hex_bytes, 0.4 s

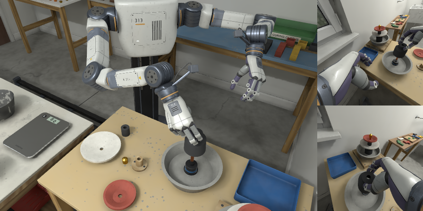R 117 575 559, 47 88 5, 10 0 -99, 36, tips 15 19 124, 24 70 125, 7 71 125, -10 42 56, -22 42 51. L 294 540 735, -47 87 -18, -35 0 94, 60, tips 15 -10 124, 23 -84 126, 6 -84 125, -10 -40 66, -21 -38 60. Base. Camera 782, 0 63 77, 100 0 0

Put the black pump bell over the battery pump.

7C67FD84B80D7BA7F5C7080080080080080080080080080080080080080080080080080080080080080060E800800800800800800800800800800800800800800800800800800
